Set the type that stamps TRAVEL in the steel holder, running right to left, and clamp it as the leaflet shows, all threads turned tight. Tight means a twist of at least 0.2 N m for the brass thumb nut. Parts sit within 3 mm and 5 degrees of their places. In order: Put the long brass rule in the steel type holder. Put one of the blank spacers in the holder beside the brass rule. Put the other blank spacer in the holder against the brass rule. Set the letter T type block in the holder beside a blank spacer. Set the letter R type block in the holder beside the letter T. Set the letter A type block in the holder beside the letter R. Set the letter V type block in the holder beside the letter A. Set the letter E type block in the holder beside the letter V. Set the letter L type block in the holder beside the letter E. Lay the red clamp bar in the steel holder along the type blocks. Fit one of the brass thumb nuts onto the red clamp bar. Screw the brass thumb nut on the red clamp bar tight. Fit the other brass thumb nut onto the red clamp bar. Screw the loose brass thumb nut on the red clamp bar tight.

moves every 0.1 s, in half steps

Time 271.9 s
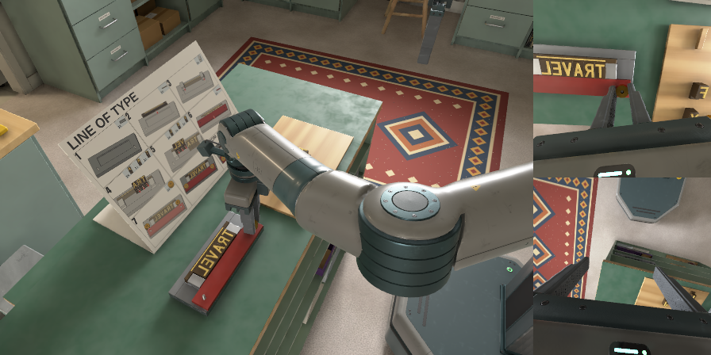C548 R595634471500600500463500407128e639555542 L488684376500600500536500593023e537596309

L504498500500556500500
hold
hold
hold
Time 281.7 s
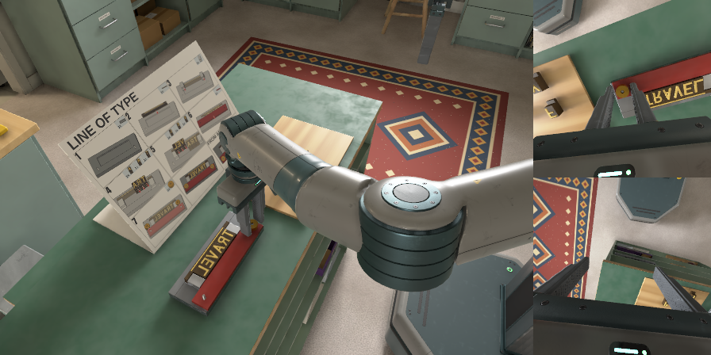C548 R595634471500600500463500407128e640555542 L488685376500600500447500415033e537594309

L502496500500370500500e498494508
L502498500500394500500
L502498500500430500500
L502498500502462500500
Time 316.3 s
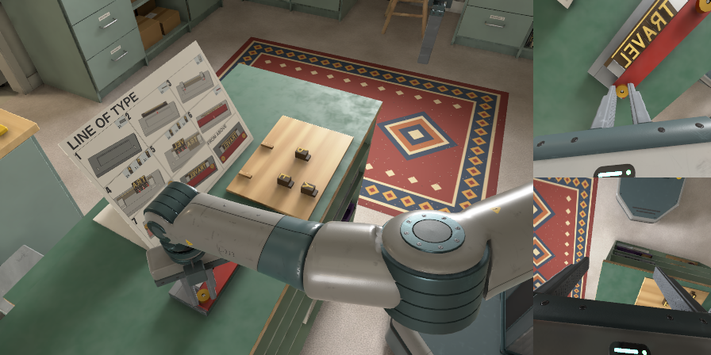C548 R595634471500600500463500407128e639555542 L465684334500600500596500528023e541596299

L502498500500638500500e496506506
L502498500500642500500
L502498500500644500500
L502498500500644500500
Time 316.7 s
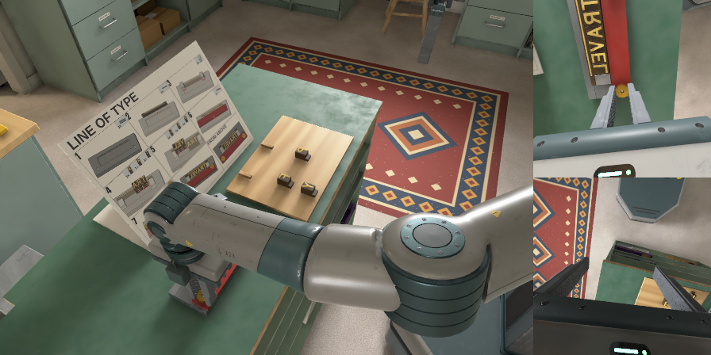C548 R595634471500600500463500407128e639555542 L465684334500600500585500448023e541597299

L502498500500646500500e496506508
L502498500500646500500
L502498500500646500500
L502498500500644502500
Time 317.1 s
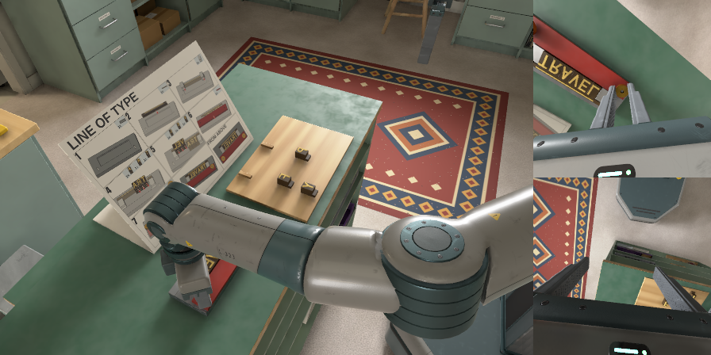C548 R595634471500600500463500407128e639555542 L465684334500600500517500401023e541598299

L502498500500644502500e496506504
L502498500500644502500
L502498502500644500500
L502498502500644500500e498506508
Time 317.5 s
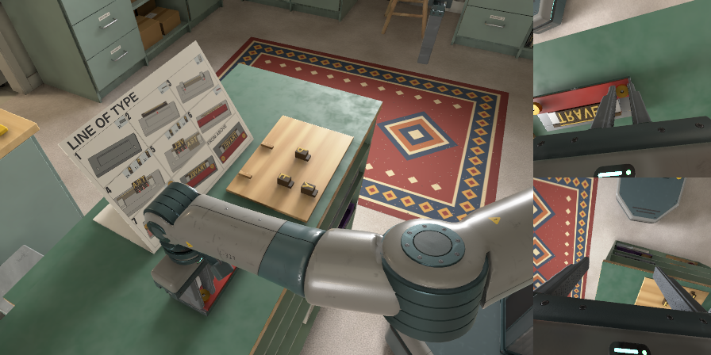C548 R595634471500600500463500407128e640555542 L465684334500600500438500422023e541599298

L502498502500646500500
L502498502500646500500
L502498500500646500500e498502508
L502498500500644502500
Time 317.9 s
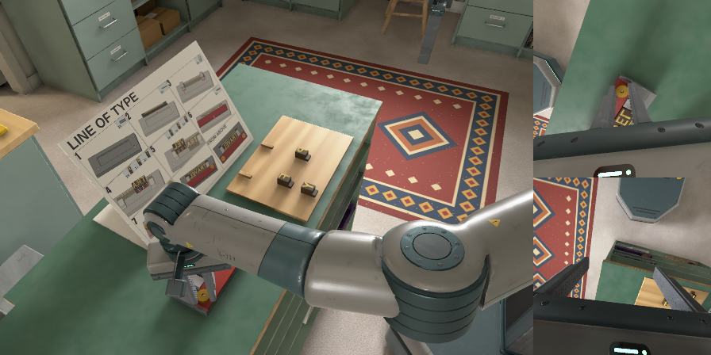C548 R595634471500600500463500407128e639555542 L465684334500600500400500495023e541600298

L502498500500644502500
L502498500500644502500
L502498500500646502500e498504504
L502498502500646502500
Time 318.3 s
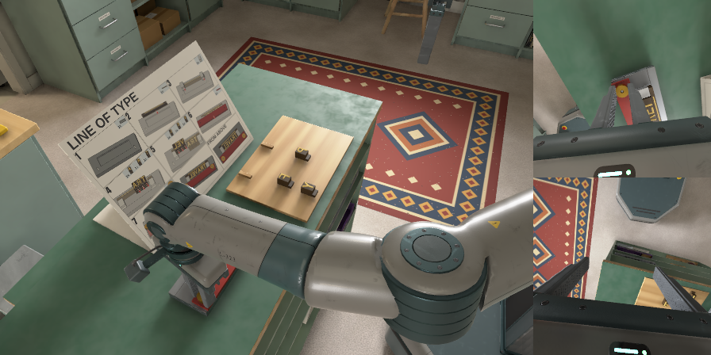C548 R595634471500600500463500407128e639554542 L465684334500600500430500572023e542601298

L502498502500644500500
L502498502500634500500
L502498502500618500500
L502498500500582500500e496504508
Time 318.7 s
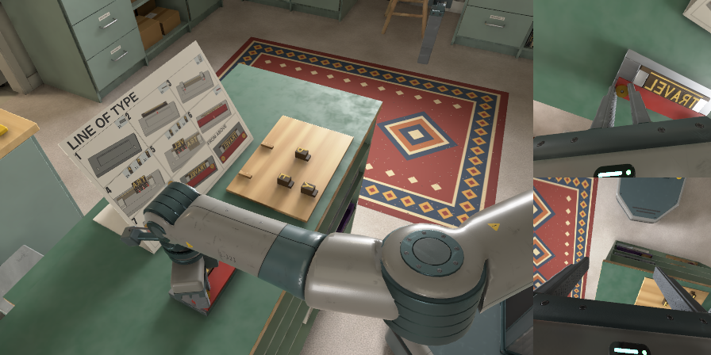C548 R595634471500600500463500407128e639554542 L465684334500600500492500600023e542601298

L502498500500544500500
hold
hold
hold
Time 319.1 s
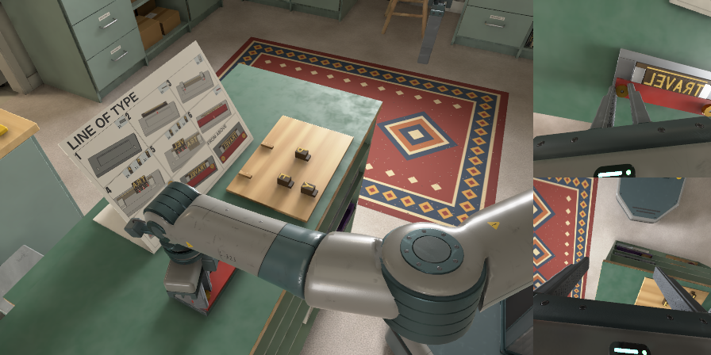C548 R595634471500600500463500407128e640555542 L465684334500600500511500599023e542601298

L502498502500500500510
hold
hold
hold
hold
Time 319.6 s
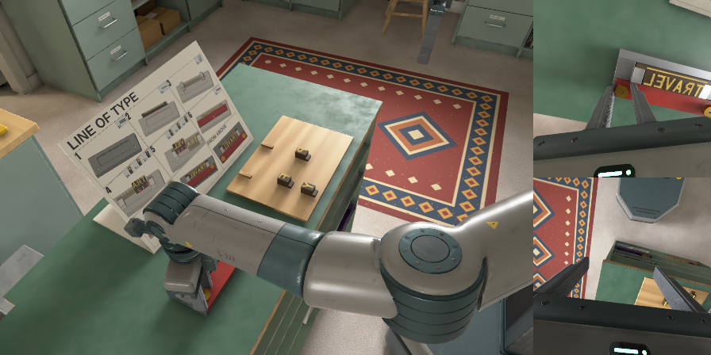C548 R595634471500600500463500407128e640555542 L465684334500600500511500599033e541601299

L504496500500484502500
L502496500500462502500
L502496500500426500500
L502498500502392500500e494496510
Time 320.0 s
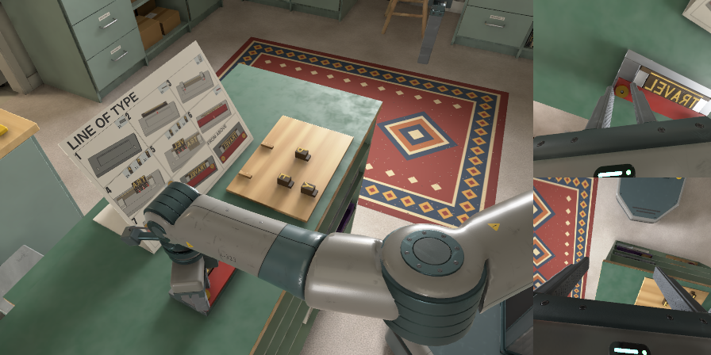C548 R595634471500600500463500407128e640555542 L465684334500600500485500599033e542601298

L504498500502368500500
L502496500500358500500
L504498500500356500500
L504498502500356500500e494498510
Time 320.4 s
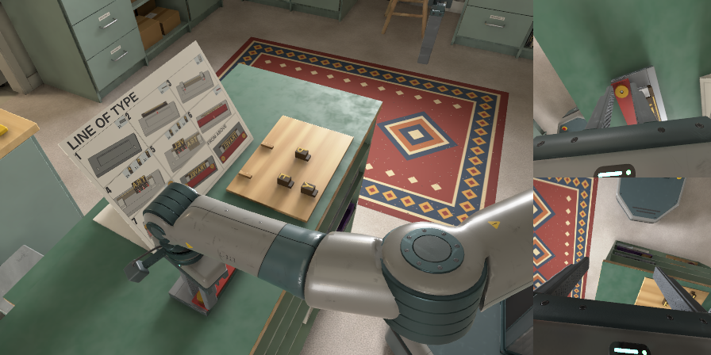C548 R595634471500600500463500407128e639555542 L465684334500600500424500565033e542601298

L504498502500356500500
L504496500500356500500
L502496500500356500500e498498508
L502496500500356500500
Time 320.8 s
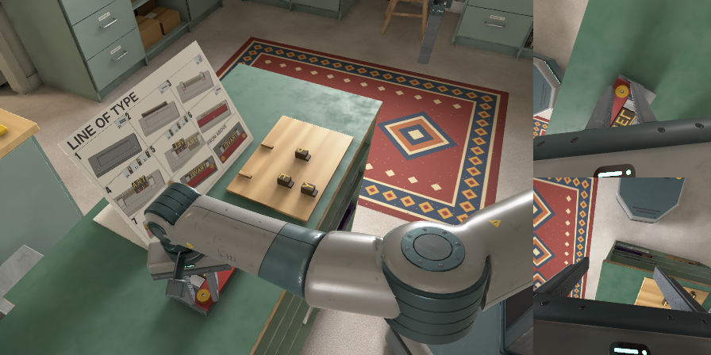C548 R595634471500600500463500407128e640555542 L465684334500600500401500486033e542600298

L502496500500354500500
L502496502500354500500e494498512
L504498500500354500500
L504496502500356500500
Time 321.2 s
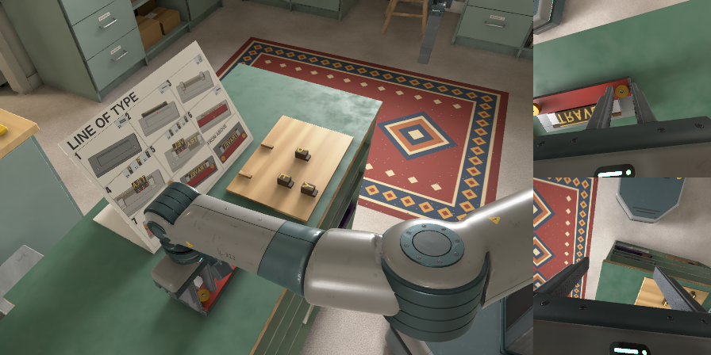C548 R595634471500600500463500407128e639555542 L465684334500600500455500411033e541599298

Re498504500 L504496502502356500500e496496510
L502498500502356500500
L502498500502360500500
L504498500500382500500
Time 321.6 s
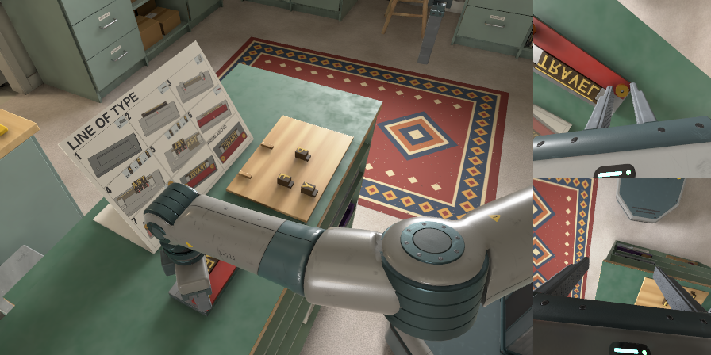C548 R595634471500600500463500407128e639555542 L465684334500600500535501406033e541599299

Re498502500 L504496500500412500500e496496510
L504496500500448500500
L502496502500476500467
L502496502500492500500
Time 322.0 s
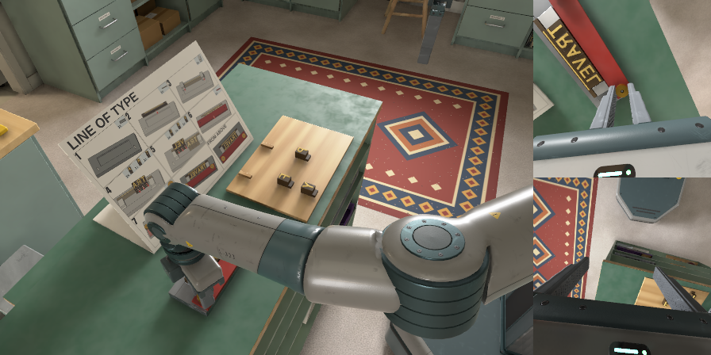C548 R595634471500600500463500407128e640555542 L465684334500600500562500422023e541598299

hold
hold
L502496502500506500500
L502498502500538500500
L502498502500578500500
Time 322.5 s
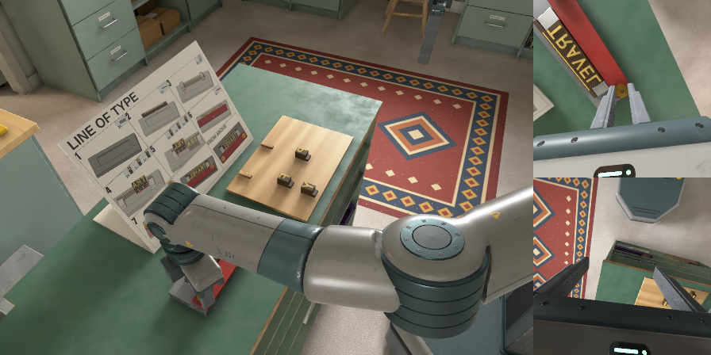C548 R595634471500600500463500407128e639555542 L465684334500600500558500419023e541598299

L502498502500614500500
L502498502500632500500e500504506
L502498500500640500500
L502498500500644500500
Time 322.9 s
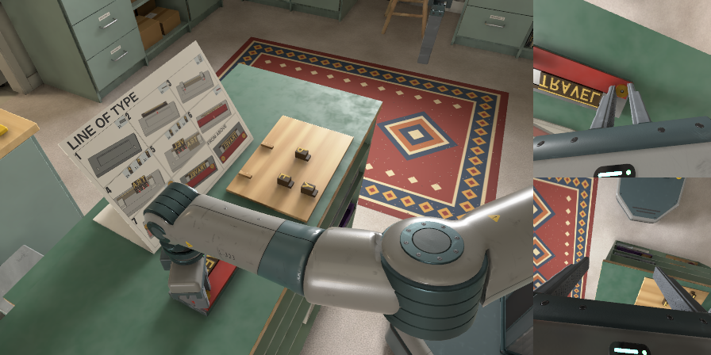C548 R595634471500600500463500407128e639554542 L465684334500600500502500400023e541599299

L502498500500644500500
L502498500500646500500e496504508
L502498500500644500500
L502498500500644500500
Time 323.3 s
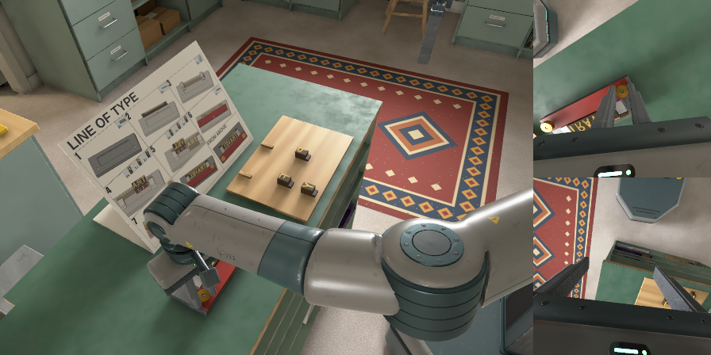C548 R595634471500600500463500407128e640555542 L465684334500600500419500441023e541599299

L502498500500644500500
L502498500500646500500e500502506
L502498500500646500500
L502498500500644500500
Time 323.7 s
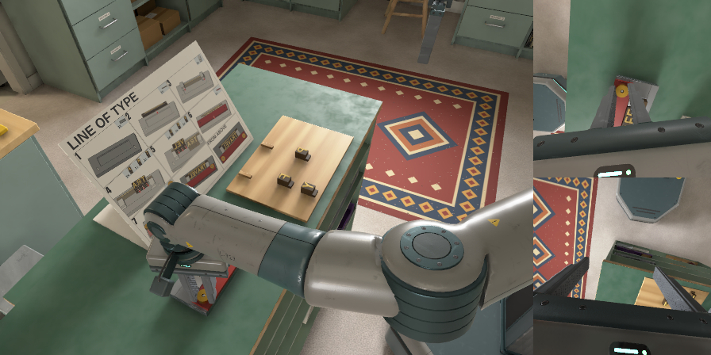C548 R595634471500600500463500407128e639554542 L465684334500600500402500521023e541600299

L502498500500640502500
L502498500500632502500e496506504
L502498500500618500500
L502498500500598500500
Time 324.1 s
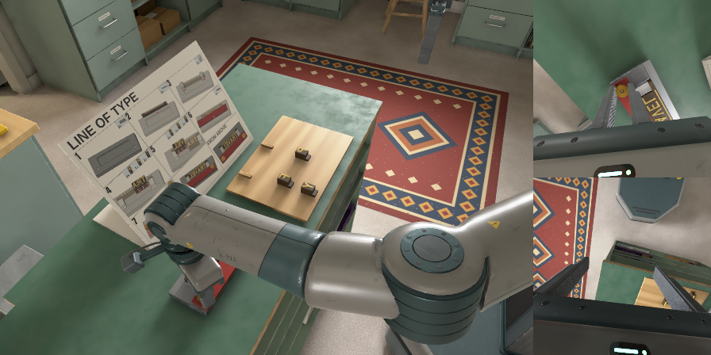C548 R595634471500600500463500407128e640555542 L465684334500600500445500584023e541601298

L500498500500580500500
L500498500500570502500
L500498500500556502500
L500498500500536502500
